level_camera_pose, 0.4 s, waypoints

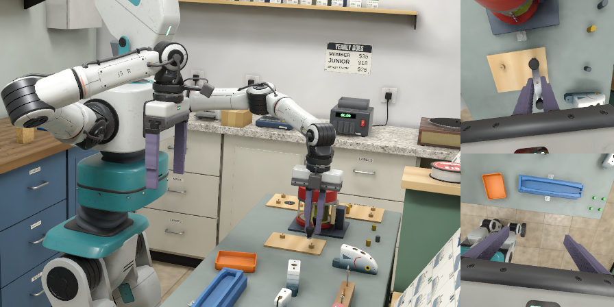R -119 383 1358, 0 100 0, -33 0 -94, 128. L 255 592 1651, 0 100 0, 95 0 -30, 17. Base. Camera 654, 1 23 97, 100 -5 0
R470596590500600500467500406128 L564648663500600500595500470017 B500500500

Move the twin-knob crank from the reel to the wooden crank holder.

L564656662500600500595500470009
